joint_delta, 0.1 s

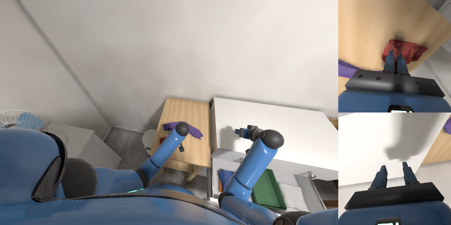R joints 23 5 129 13 -101 -16, 507 -342 456, 59 0 -81, 1 100 0, 44. L joints -33 8 107 -17 -113 40, 440 56 324, 14 22 -96, -26 95 18, 10. Torso joints 697. Base. Head 11 52. Camera 104 15 1054, 61 12 -78, 20 -98 0

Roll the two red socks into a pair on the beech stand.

L502496506505506498495 B500500500
